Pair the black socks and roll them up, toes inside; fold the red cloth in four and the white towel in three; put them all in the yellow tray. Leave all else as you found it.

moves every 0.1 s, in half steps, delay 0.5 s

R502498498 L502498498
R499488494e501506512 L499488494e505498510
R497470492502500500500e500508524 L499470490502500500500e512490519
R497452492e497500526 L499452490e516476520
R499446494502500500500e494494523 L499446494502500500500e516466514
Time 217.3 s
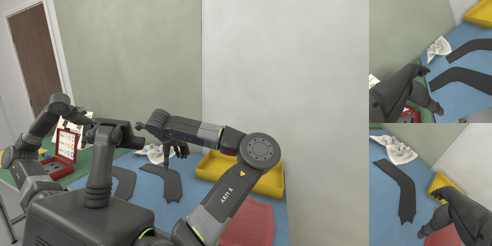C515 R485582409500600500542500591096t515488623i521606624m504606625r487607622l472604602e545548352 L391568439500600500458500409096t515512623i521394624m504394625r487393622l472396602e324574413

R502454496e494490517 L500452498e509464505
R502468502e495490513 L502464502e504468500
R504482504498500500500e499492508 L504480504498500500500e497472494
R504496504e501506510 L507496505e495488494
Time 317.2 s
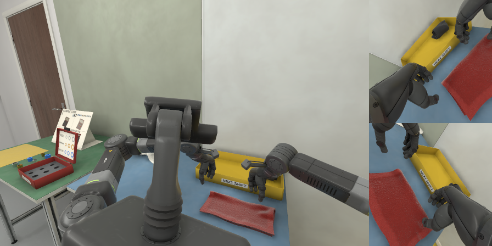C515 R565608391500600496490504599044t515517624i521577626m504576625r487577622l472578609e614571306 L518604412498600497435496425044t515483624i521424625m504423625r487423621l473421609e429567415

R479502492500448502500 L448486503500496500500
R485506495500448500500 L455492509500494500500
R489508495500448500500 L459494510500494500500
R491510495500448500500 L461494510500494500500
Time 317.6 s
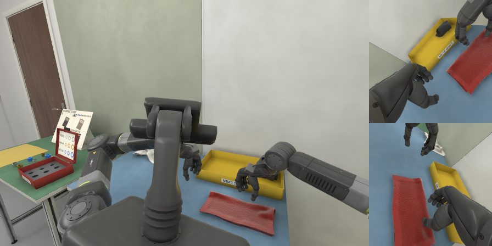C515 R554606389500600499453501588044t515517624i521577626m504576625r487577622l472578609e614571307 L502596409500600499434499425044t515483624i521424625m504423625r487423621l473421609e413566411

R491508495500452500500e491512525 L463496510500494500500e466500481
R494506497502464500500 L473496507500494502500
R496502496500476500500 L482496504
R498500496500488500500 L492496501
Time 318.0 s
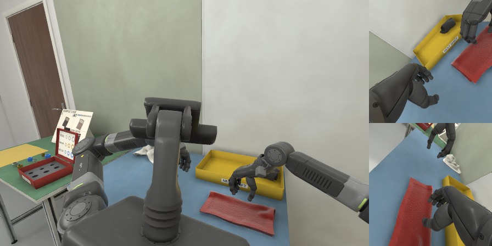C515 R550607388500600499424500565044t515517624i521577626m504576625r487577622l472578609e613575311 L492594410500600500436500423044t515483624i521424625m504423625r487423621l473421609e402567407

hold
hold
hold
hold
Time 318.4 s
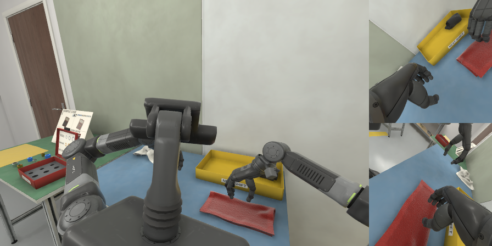C515 R548609387500600500408500539044t515517624i521577626m504576625r487577622l472578609e611578316 L485593412500600500439499421044t515483624i521424625m504423625r487423621l473421609e395568403

hold
R504498498
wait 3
R500512496
R499524494
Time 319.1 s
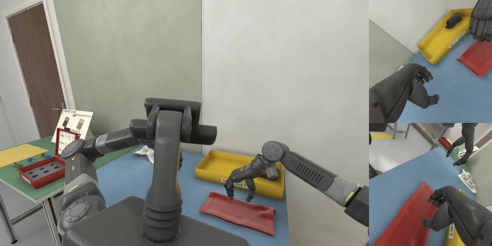C515 R548609387500600499407500536044t515517624i521577626m504576625r487577622l472578609e610579317 L484593412499600500439499421044t515483624i521424625m504423625r487423621l473421609e394568403

R499538494
R499546494
R499546494
R500536496
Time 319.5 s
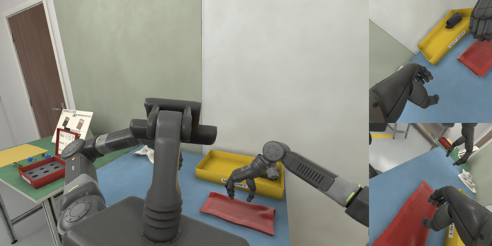C515 R549609387500600499407500536044t515517624i521577626m504576625r487577622l472578609e611579317 L484593412499600500439499421044t515483624i521424625m504423625r487423621l473421609e394568403

R500526498
R500516498
R500508498e500498500
hold
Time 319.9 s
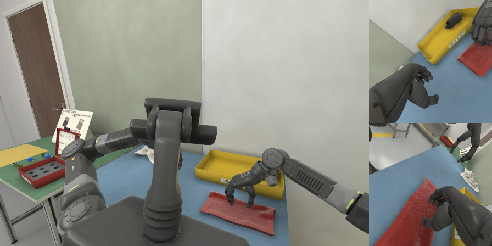C515 R548617386500600499407500536044t515517624i521577626m504576625r487577622l472578609e611583316 L484593412499600500439499421044t515483624i521424625m504423625r487423621l473421609e394568403

Rm500501501
Rt501501500
Rt500504500i500497500m500498500r500497500l500498500
Rt500505500i500495500m500495500r500495500l500496500
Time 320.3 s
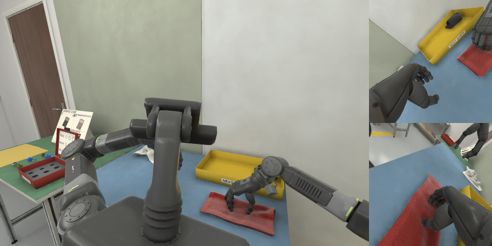C515 R548622386500600500407500536044t515517624i521576626m504576625r487577622l472578609e611586315 L484593412499600500439499421044t515483624i521424625m504423625r487423621l473421609e394568403

Rt500505500i500495500r500495500l500496500
R502504498t500505500i500494500m500496500r500495500l500496500
Ri500494500m500496500r500495500l500495500
Rt500505500i500494500m500496500r500495500l500495500
Rt500505500i500494500m500496501r500495500l500495500
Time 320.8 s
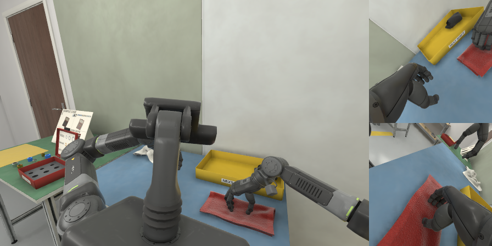C515 R548622386500600500407500536044t515517624i521576625m504575625r487576622l472578609e611585315 L484593412499600500439499421044t515483624i521424625m504423625r487423621l473421609e394568403

Rt500505500i500494500m500496501r500495500l501495500
Rt500506500i500493500m500495501r500495500l501494500
Rt500506500i500493500m500495500r500495500l500494500
Rt500506500i500493500m500494500r500495500l500494500
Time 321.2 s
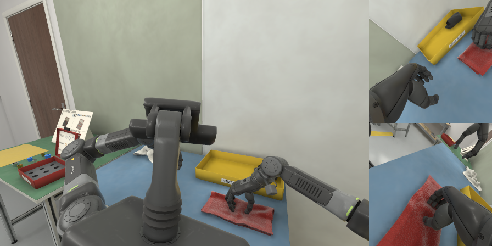C515 R548622386500600500407500536034t515521624i521570626m504569625r487569622l472572609e611585315 L484593412499600500439499421044t515483624i521424625m504423625r487423621l473421609e394568403

Rt500507499i500492499m500494499r500495500l500494500
Rt501508499i500491499m500494500r500494500l500494500
Ri500492499m500495500r500494500l500494500
Rt501505500m500495500r500494500l500494500
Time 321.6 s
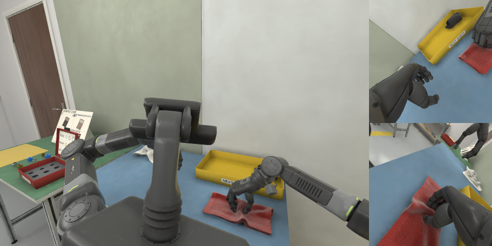C515 R548622386500600500407500536023t515525625i521564626m504564626r487563622l473565609e611585315 L484593412499600500439499421044t515483624i521424625m504423625r487423621l473421609e394568403

Rt501502500i500498499m500494500r500494500l500494500
Rm500494500r500494500
Rm500494499
Rt501509498i499496499m500498498
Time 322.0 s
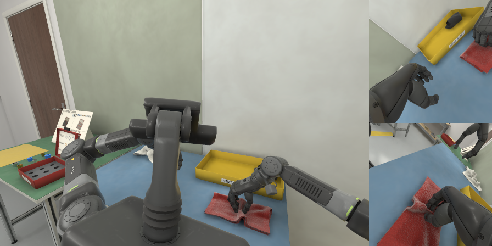C515 R548622386500600500407500536012t514530625i521556626m504557625r487556622l472557610e611585315 L484593412499600500439499421044t515483624i521424625m504423625r487423621l473421609e394568403

Rt501515496i499493498m500497498
R502504498t502520494i499490496m500496497
R502504498t502519494
hold
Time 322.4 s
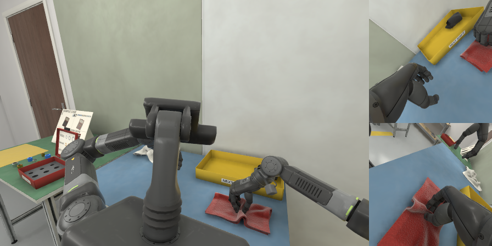C515 R548622386500600500407500536008t514530625i521554626m504552626r487549622l472550610e611585315 L484593412499600500439499421044t515483624i521424625m504423625r487423621l473421609e394568403

hold
R502506498
hold
hold
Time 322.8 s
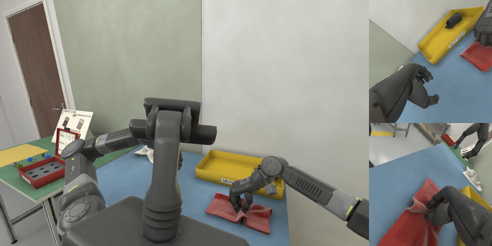C515 R548622386500600500407500536005t514532625i521553625m503552625r487547622l472549610e611585315 L484593412499600500439499421044t515483624i521424625m504423625r487423621l473421609e394568403

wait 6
R500504498
hold
hold
R502506498
hold
hold
hold
R502488498500504500500t502515496i500492498
R502474498500510500500t502514497i500493498m501496499
R504448496500516500500t502512497i499494498m501497499
R504424496500522500500i499493498m501496499
R504408496500528500500t501511497i499493498
R506406495500530500500e501448490
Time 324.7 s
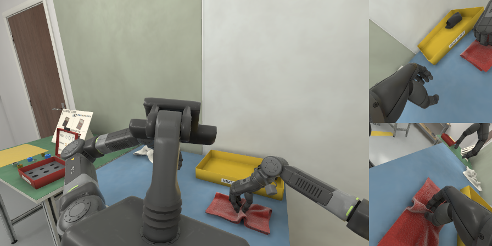C515 R548622386500600500407500536005t514533625i521553625m503552625r487547622l472549610e611585315 L484593412499600500439499421044t515483624i521424625m504423625r487423621l473421609e394568403

R510412497500530500500m500495498e501448488
R514424501500534500500e499454488
R521448506502538500500
R528464513502544502500
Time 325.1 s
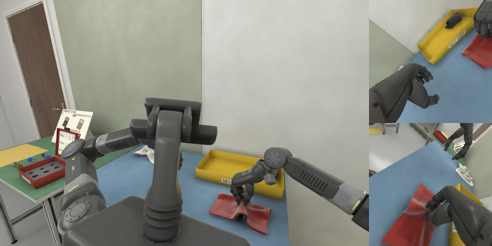C515 R549610386500600500412500548004t514533625i521553626m504552626r487547622l472549610e612580314 L484593412499600500439499421044t515483624i521424625m504423625r487423621l473421609e394568403

R534480515502546502500
R536486518504548502500t503510498
R536488518504550500500
R536488518502550500500e499478490
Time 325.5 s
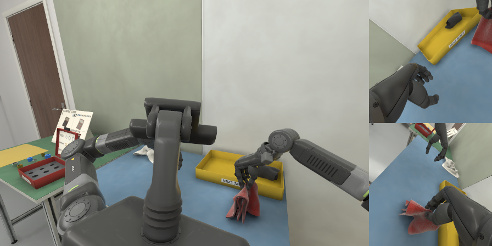C515 R552593386500600500426500568004t513533625i521552626m504552626r487547622l472549610e612570311 L484593412499600500439499421044t515483624i521424625m504423625r487423621l473421609e394568403

R536490518502548502500t503511497
R536490518504550502500
R534494521504550500500
R533498523502548500500
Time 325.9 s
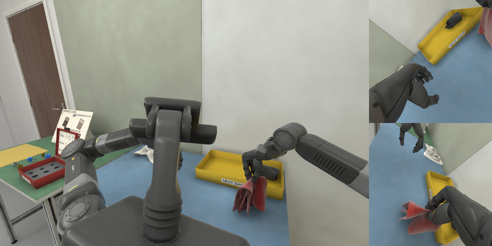C515 R559590390499600502453498588003t512533625i521552626m504552627r487547622l472549610e613566307 L484593412499600500439499421044t515483624i521424625m504423625r487423621l473421609e394568403

R533502527500548500500
R533506531500548500500
R534512539498540500500e483486534
R537516548494532501500
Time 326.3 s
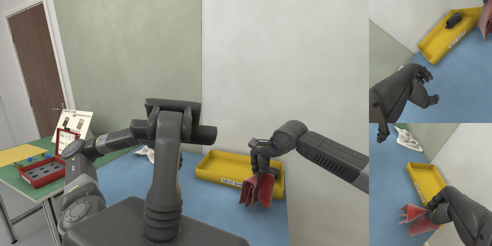C515 R567588394499600504488495599003t512534625i521552626m504552627r487547622l472549610e613563305 L484593412499600500439499421044t515483624i521424625m504423625r487423621l473421609e394568403

R541520562488520501500
R544528574486510503500
R545532582486506505500
R542534580488504505500
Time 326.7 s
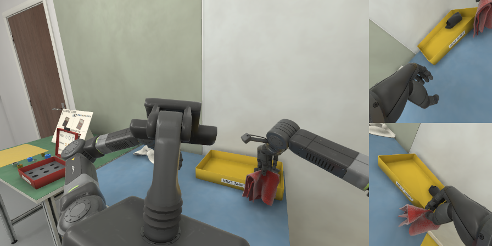C515 R574589401500600504522496597003t511534625i521551626m504552627r487547622l472549610e611560309 L484593412499600500439499421044t515483624i521424625m504423625r487423621l473421609e394568403

R540540576490502503500e457516569
R537550569494500501500
R530556559
R525560548
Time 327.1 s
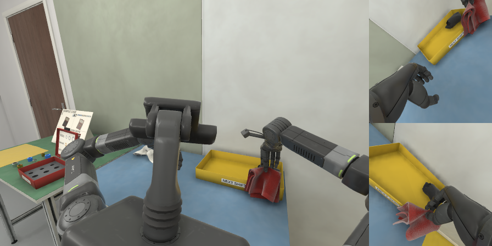C515 R583594415498600496535505594003t511534625i521551626m504552627r487547622l472549610e606560320 L484593412499600500439499421044t515483624i521424625m504423625r487423621l473421609e394568403

R520556536504500498500
R515552525506500497500
R510538515
R507526507504500500500
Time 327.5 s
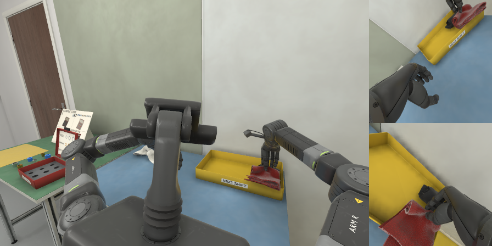C515 R591604430496599488536513592003t511534625i521551626m504552627r487547622l472549610e598564334 L484593412499600500439499421044t515483624i521424625m504423625r487423621l473421609e394568403

R502514502
hold
hold
hold
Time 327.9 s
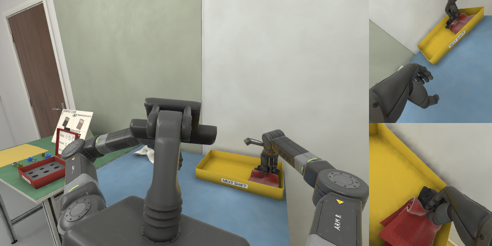C515 R595616438497599490536510593003t511534625i521551626m504552627r487547622l472549610e593571341 L484593412499600500439499421044t515483624i521424625m504423625r487423621l473421609e394568403

hold
R502500498
hold
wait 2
Rt504508498i500497499m500498498r500503500l500502500
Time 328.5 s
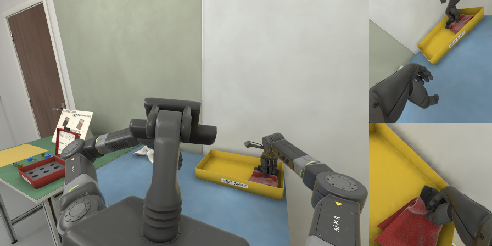C515 R595618439497600492536509593003t511533625i521551626m504552627r487547622l472549610e593573341 L484593412499600500439499421044t515483624i521424625m504423625r487423621l473421609e394568403

R500498496502500500500t504498499i500509501m500509499r500511501l498510501
R500496496506500497500t504488500i500519501m500517500r499521501l499522501
R499492494508500497500t503484500i499521500m500521500r500529501l500523500
R497490494508500497500t501485500i500517499m500519499r501520499
R497486494508500497500t501489499i500510498m501514498l502508499
R497474494508498497500t500495499i500504499m500504499r500502499l501505499e507484491
R499456492508498497500t500501500i500501500m500499501 L502498498
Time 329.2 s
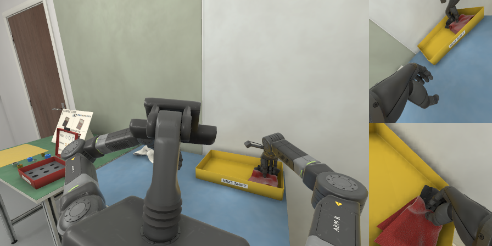C515 R595618439497600492536508593009t513532624i521556627m504557625r487554622l471556610e593573341 L484593412499600500439499421044t515483624i521424625m504423625r487423621l473421609e394568403

R498432484508494497500m500497501 L510498499500498500500
R499422474508490499500 L524500504500494500500
R503430453506482499500 L555504510500488500500
R509454431502476500500 L584508517502484500500
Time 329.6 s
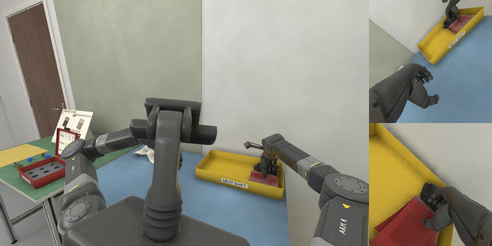C515 R595616439499600498536502593048t515515624i521576625m504579624r488577622l472577610e596573338 L484593412499600500439499421044t515483624i521424625m504423625r487423621l473421609e394568403

R511472414498472500500e547496427 L611510523502480500500
R512484406496470500500e544502423 L621510528502476500500
R510488404496468500500e540508421 L625510527502474500500
R510488402496466500500e536514420 L625510527502474498500
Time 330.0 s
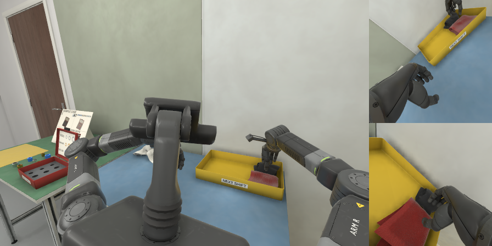C515 R594603435501600504531496595045t515517624i521577626m504577625r487577622l472579609e599567334 L488593413500600499442499419044t515483624i521424625m504423625r487423621l473421609e397567404

R508488403496466500500e530514421 L625510527502474498500
R508490403496468502500e524514425 L624510529502474500500
R508490407496470502500e519512428 L618510528504476500500
R507490415496472500500 L609508527504478498500
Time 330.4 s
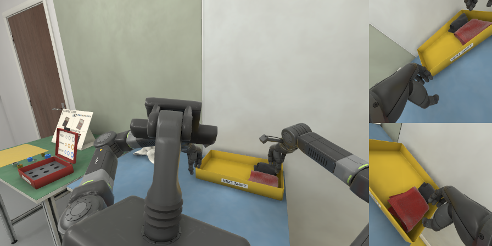C515 R597597418501600503511497599044t515517624i521577626m504577625r487577622l472579609e608566319 L511596419499600499455499411044t515483624i521424625m504423625r487423621l473421609e420564412

R503490435496478500500 L582506520502484498500
R500492458498484500500 L552504515502488498500
R498496480 L523500510
R497498494
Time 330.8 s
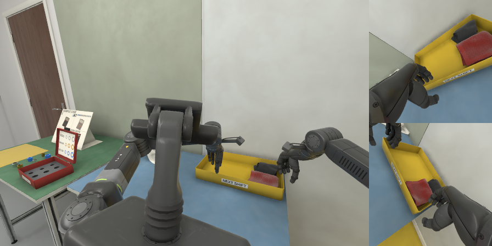C515 R599596398500600501487499599044t515517624i521577626m504577625r487577622l472579609e615569301 L537598425499600500472500404044t515483624i521424625m504423625r487423621l473421609e449562413

R498498498
hold
hold
hold
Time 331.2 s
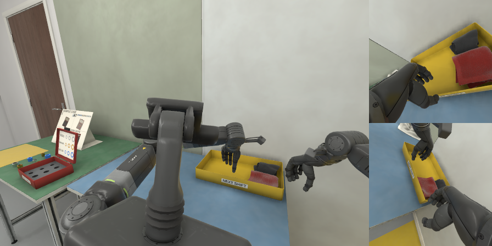C515 R600594385500600500473500596044t515517624i521577626m504577625r487577622l472579609e617571290 L554600429499600501483501401044t515483624i521424625m504423625r487423621l473421609e469562407

hold
R496496500
hold
L496498498
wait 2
